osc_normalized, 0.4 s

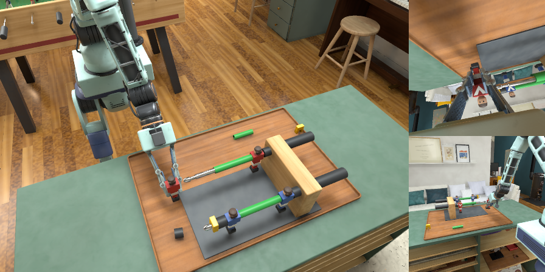R 583 73 887, 73 -1 -68, 1 100 0, 22. Base. Camera 1017 3 1592, -61 25 -75, 39 92 -2

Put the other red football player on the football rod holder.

[0.001, 0.028, 0.001, -0.020, 0.000, -0.013, 0.82, 0.000, 0.000, 0.000]
